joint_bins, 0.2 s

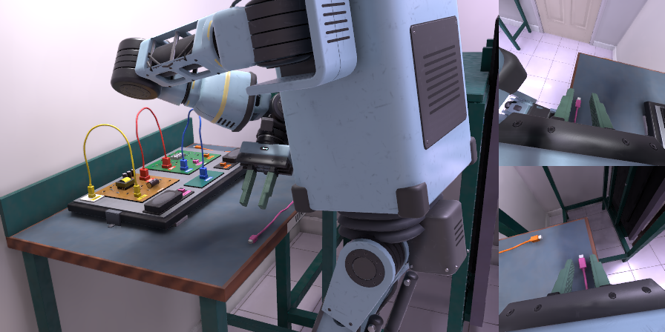R joints 89 23 -138 126 59 -102 20, 229 -284 838, 13 -70 -70, -98 -18 -1, 30. L joints 90 4 -123 127 94 -100 49, 144 163 908, -13 69 -71, 98 18 0, 31. Torso joints 506. Base. Camera -428 916 1307, 58 -75 -32, -80 -60 -4

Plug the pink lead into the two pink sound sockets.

128 128 128 128 128 128 128 7 128 128 128 128 128 128 128 71 128 128 128 128
